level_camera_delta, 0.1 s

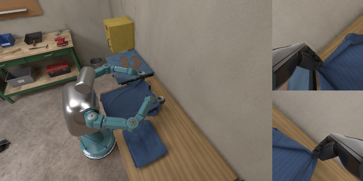R 242 1051 768, 28 95 12, 87 -30 39, 0, tips 15 41 125, 22 48 125, 5 46 125. L 78 1052 1134, 28 95 12, -87 30 -39, 0, tips 12 -40 124, 21 -46 124, 5 -49 126. Base. Camera 1924, -1 75 67, 100 2 0

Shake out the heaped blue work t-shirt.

R508517504499500502500t506539477i495473485m501488493 L509516505499500502500t509460477i496525486m500516491 B500500500
